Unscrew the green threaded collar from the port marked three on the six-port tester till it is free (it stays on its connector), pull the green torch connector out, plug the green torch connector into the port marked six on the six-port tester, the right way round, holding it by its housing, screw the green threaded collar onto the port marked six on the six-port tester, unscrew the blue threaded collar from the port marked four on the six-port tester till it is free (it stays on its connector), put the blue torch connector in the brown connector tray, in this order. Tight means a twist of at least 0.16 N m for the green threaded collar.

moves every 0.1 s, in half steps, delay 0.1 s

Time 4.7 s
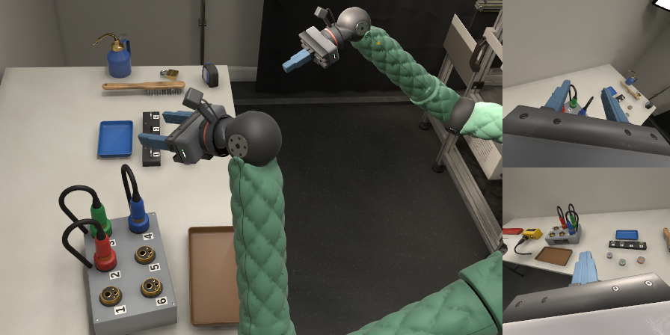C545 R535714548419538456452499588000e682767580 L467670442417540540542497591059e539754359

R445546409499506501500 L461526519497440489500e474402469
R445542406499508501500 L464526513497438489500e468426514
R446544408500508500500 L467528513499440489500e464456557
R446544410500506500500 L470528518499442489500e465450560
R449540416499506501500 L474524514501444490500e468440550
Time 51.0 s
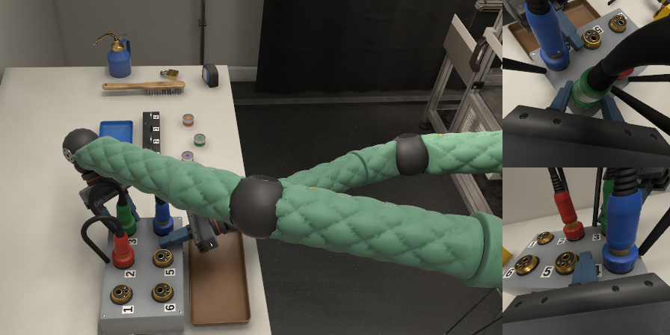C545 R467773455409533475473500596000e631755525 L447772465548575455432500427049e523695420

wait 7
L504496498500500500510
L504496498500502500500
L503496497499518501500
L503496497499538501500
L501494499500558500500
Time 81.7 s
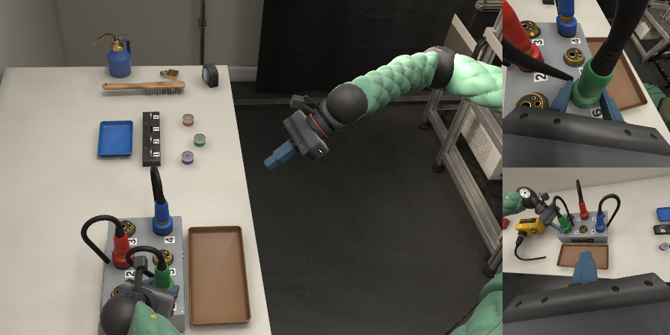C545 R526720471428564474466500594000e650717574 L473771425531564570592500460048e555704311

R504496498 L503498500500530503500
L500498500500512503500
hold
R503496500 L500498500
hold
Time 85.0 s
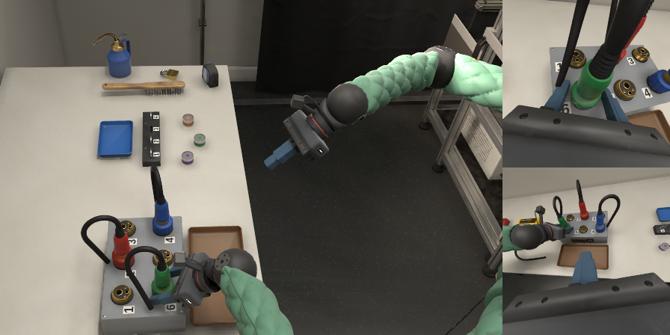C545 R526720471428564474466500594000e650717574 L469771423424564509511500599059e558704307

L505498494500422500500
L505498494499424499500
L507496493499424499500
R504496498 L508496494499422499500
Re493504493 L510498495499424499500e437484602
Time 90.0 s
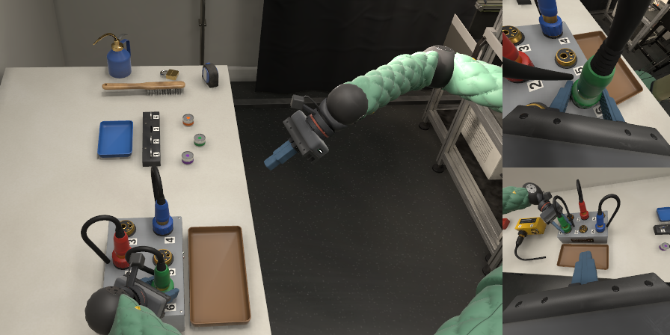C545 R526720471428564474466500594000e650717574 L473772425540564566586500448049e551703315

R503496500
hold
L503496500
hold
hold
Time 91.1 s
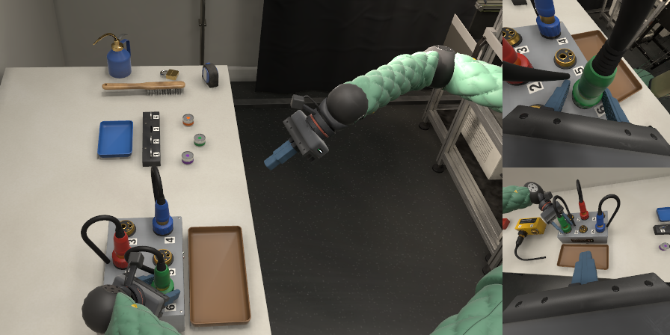C545 R526720471428564474466500594000e650717575 L473772425539564567587500450059e552703314

L500494500499442501500
L500494500500432500500
L499496499500426500500
L497498500500426500500
L497496500501438501500e526496478
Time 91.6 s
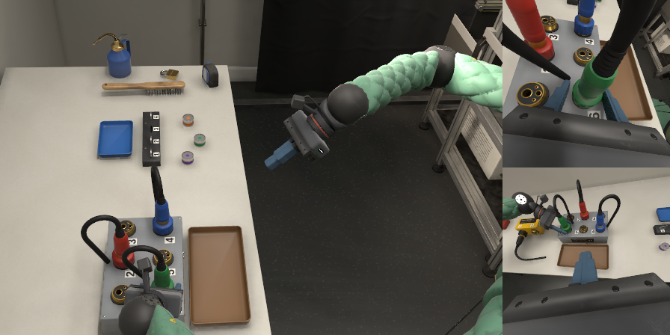C545 R527720471428564474466500594000e650717575 L472772425496565576600499506059e566703299

L499496499501450501500
L499496499500456500500
R503496500 L500496500500460500500
L501496499500462500500e494488503
L503494500500464500500
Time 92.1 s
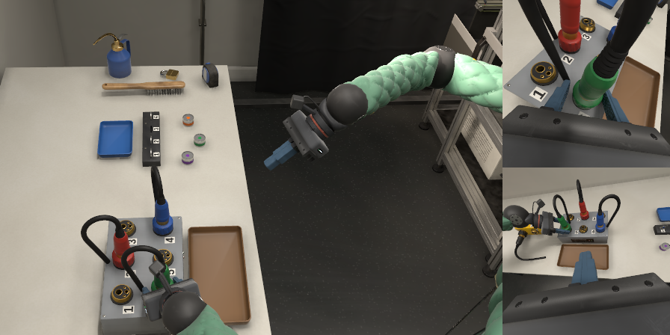C545 R526720471428564474466500594000e650717574 L471772425463565567587500548059e570700295

Re492504490 L503494500500464500500e492512506
Re492504490 L501496499500462500500e492526506
L500496497499458501500
R504496498 L500498497499456501500
L500496497501450501500
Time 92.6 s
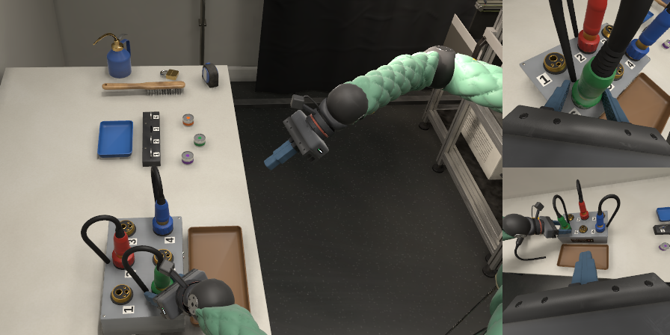C545 R526720471428564474466500594000e650717574 L470772424443565550565500576059e570704296

L498496496500440500500
L500494494500430500500
L501496496499426501500
R503498500 L501496496499424501500
L503496494500424500500
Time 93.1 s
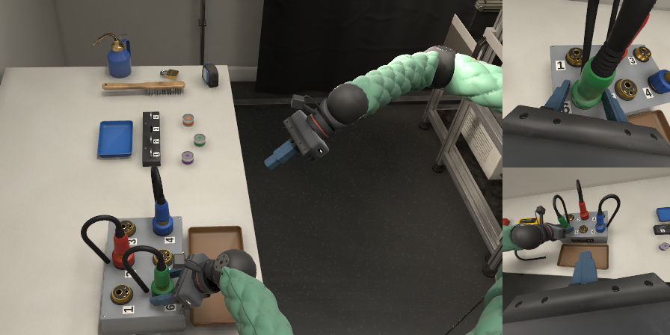C545 R526720471428564474466500594000e650717574 L470772423424564509511500599059e557704308

R503496500 L504496493500424500500
Re493504493 L505496494499422499500e416486604
L507498495497422497500e419480607
L507492493497414500500e419478616
L508492497497420500500
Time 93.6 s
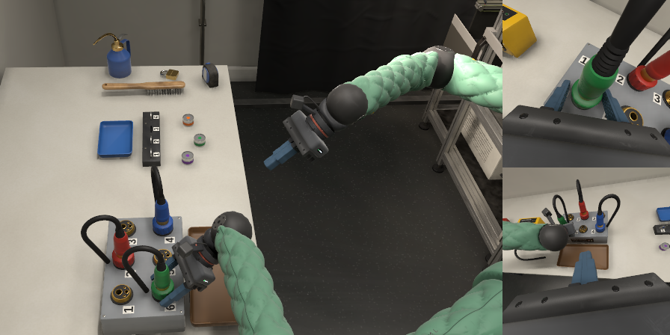C545 R526720471428564474466500594000e650717574 L470772422436564459445499584059e540700331

L510498495499426499500
L511496497500432497500
R504496498 L510496498500446497500
L507496498500460497500
R504496498 L504496501500480500500
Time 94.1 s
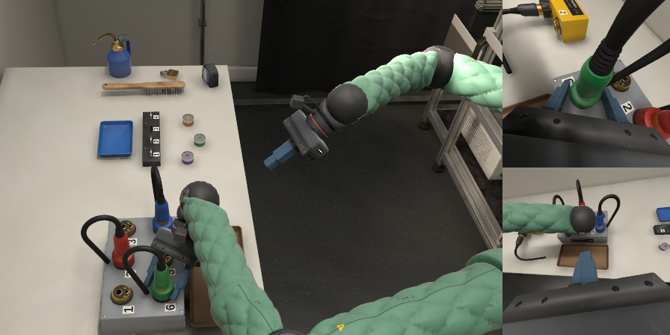C545 R526720471428564474466500594000e650717574 L471772421470564429408500539059e532700347

hold
hold
hold
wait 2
L504496496
L503496494
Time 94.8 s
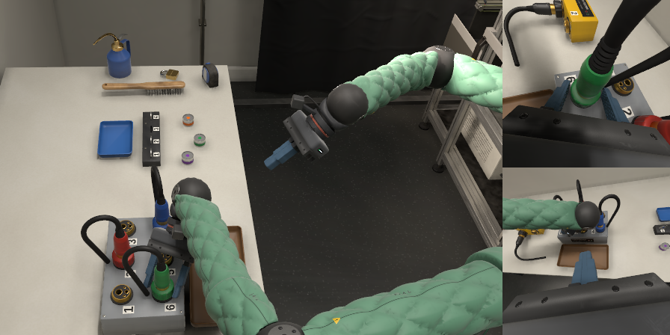C545 R526720471428564474466500594000e650717574 L471772421474564428406500534059e532700347

hold
hold
L504496501500500500460
L504496501500500500460
L503496503500502500460
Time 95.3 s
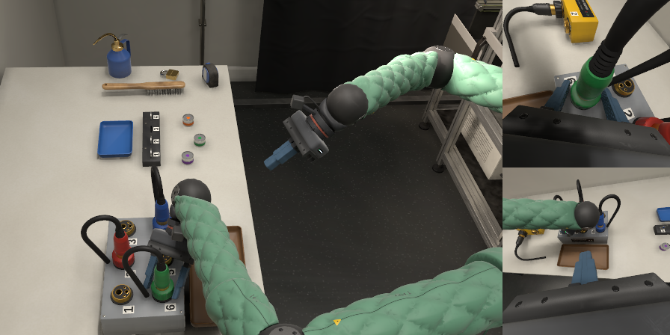C545 R526720471428564474466500594000e650717574 L471772420474564428406500533049e532700347

L500496503500518500490
L500496503500538500490
L499496501500556500490
L497496503500568500500e529502445
L499496504500574500500
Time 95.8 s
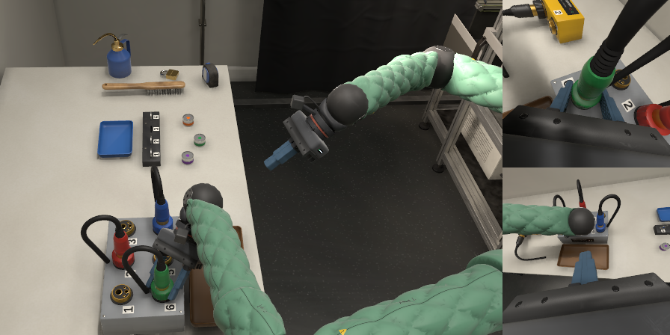C545 R526720471428564474466500594000e650717574 L470772421453564439421500561048e537700337

L499496504500576500500
L502496504500576500500
L502496504500576500500
L504496504500576500500
L504496504500574500500e569514425
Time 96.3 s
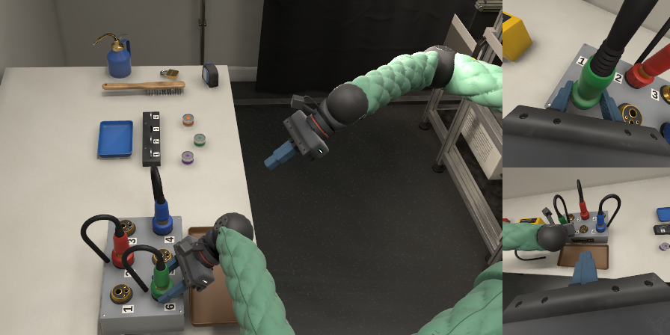C545 R526720471428564474466500594000e650717574 L469772423425564484479500598048e552703314

L506496503500574500500
L506496503499574499500e564516439
L507498501499570499500
L508498500499568499500
R503498503 L508498500499560499500
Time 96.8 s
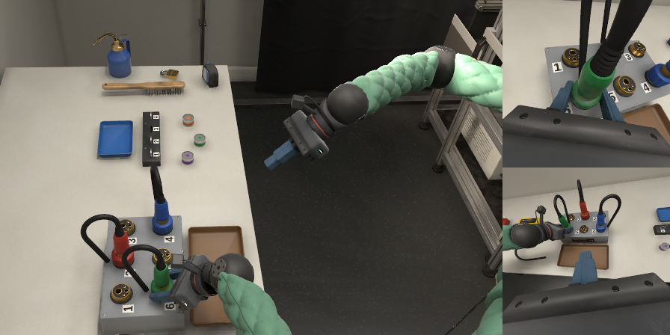C545 R526720471428564474466500594000e650717574 L470772425432564535546500589048e568706297

L508498497499548499500
L508498497499540499500
L508498497499538499500
L507498495500538500500
L507498495500536500500
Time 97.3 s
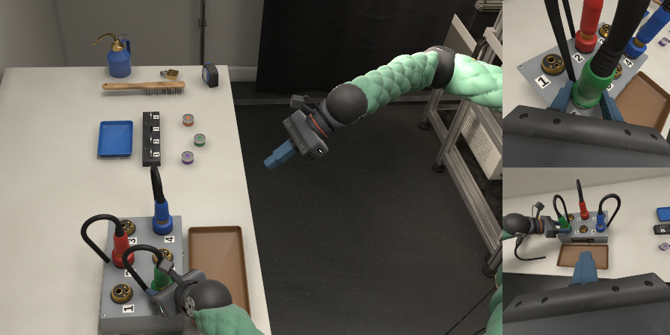C545 R526720472428564474466500594000e650717574 L470772426453564561579500561048e571702295

L505498494499534499500
L505498494499534499500
L505498494499540499500
L505498494499546499500
L505498494500550500500
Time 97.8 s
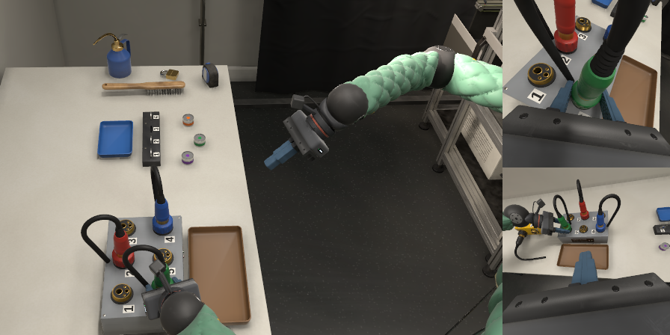C545 R526720471428564474466500594000e650717574 L472772426478564573596500529048e568704297

L505498494500558500500
R504496498 L507498495499568499500
L506498497500570500500
R503496500 L504498498500566500500
L503498497499554501500
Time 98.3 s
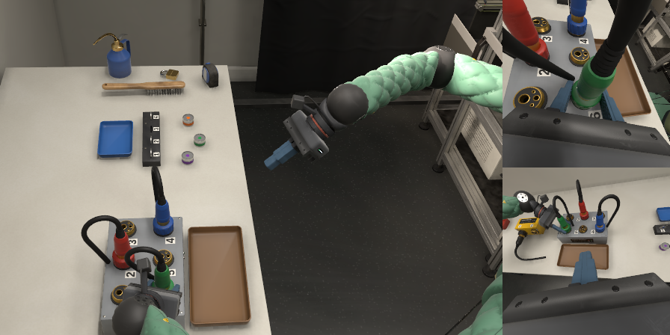C545 R526720471428564474466500594000e650717574 L473772425523564574596500471048e556704309

L501496499500540500500
R504496498 L501496499500522500500
L500496500500508500500
hold
L499496501
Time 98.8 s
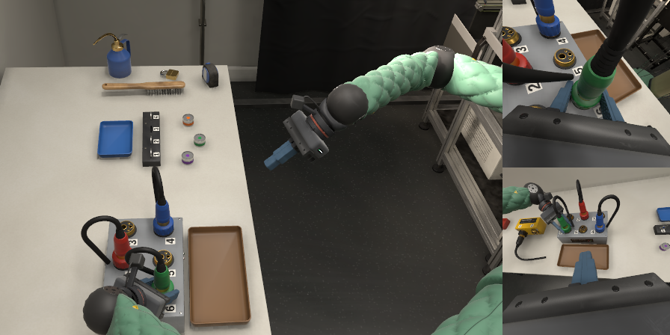C545 R526720471428564474466500594000e650717574 L474772424540564565585500448048e551703315

L503496500
hold
hold
L503496503
L503496500
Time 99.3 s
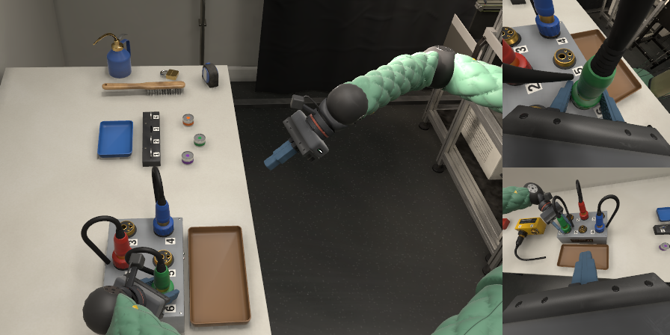C545 R526720471428564474466500594000e650717574 L474772424540564565585500448048e551703315

R503496500
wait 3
L503496500500500500511
L501496501
hold
L501498501
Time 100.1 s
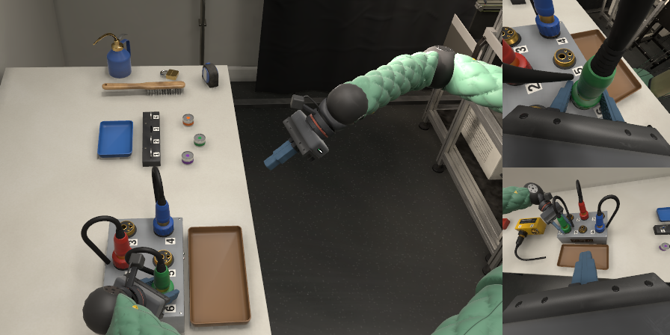C545 R526720471428564474466500594000e650717574 L474772425540564566585500448059e551703315

L501496501499490501500
L501496501499472501500
R506496500 L501494499500454500500
L500496500500438500500
L497496500500428500500
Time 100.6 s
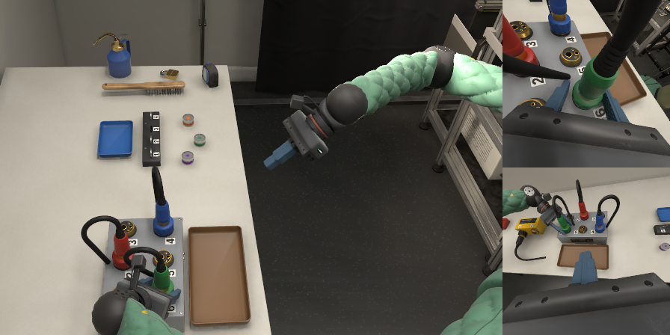C545 R526720471428564474466500594000e650717575 L473772425523564573596499470059e559704306

L497496500500424500500
L499496499500430500500e537498469
L499496499501444501500
L499496499500454503500
R503498500 L500498500499456501500
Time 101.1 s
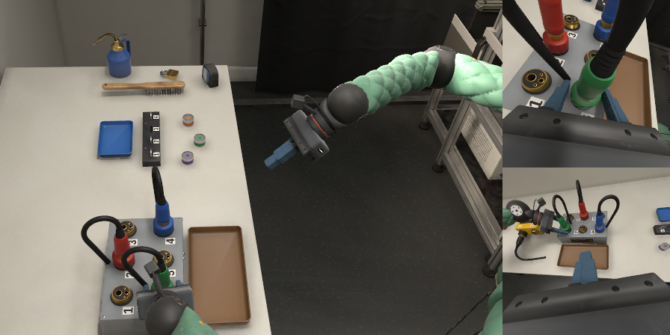C545 R526720471428564474466500594000e650717574 L471773425477565573595500530059e569702296

L500494500500462500500
L501494499500464500500
L501496499500466500500e492500506
L503496500501466501500
L501496499500464500500
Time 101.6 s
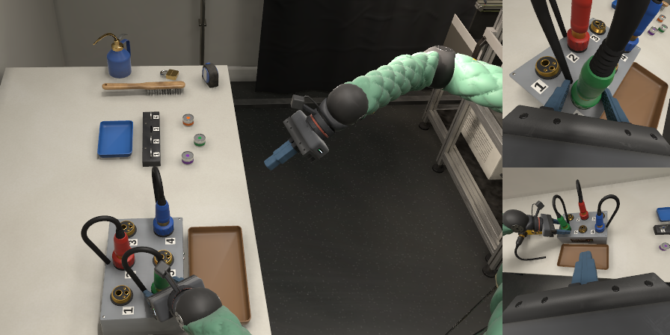C545 R526720471428564474466500594000e650718574 L471773424454565561580500560059e571699295

Re494500492 L501494499500460500500e485518511
L500496497500458500500
L500496497500456500500
L501500496499444501500
L500494497499430501500
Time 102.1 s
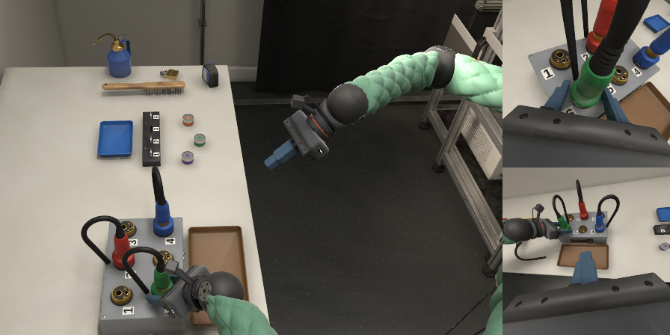C545 R526720471428564474466500594000e650717574 L470773424435565539551500586059e567703298

L500494497500424500500
L500494494500424500500
L503496494499424501500
L505496494499424501500
L505496494499424499500
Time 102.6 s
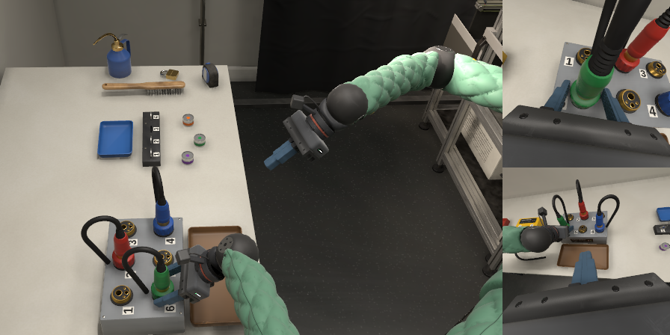C545 R526720471428564474466500594000e650717574 L470772422424564489485499599059e551703315

L507498493499422499500e423498603
L508498494499424499500e427494604
R504496498 L508496497499424499500e437496602
L508496497499426499500e445502596
L510498498499430499500e454502586
